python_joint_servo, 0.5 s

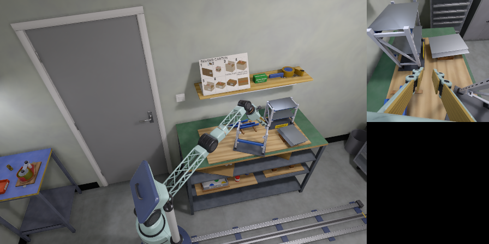R joints -1 -79 4 -21 -71 45, -1251 83 168, -55 32 -77, 64 75 -14, 31. Torso joints 22. Base. Camera 279 771 1678, -47 -56 -68, -72 69 -8
arm.servo_j([-0.023, -1.380, 0.070, -0.359, -1.241, 0.791])
arm.gripper.move(0.031)
torso.move(0.022)
base.move(0.000, 0.000, 0.000)

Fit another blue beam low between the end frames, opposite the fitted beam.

arm.servo_j([-0.055, -1.376, 0.049, -0.352, -1.196, 0.772])
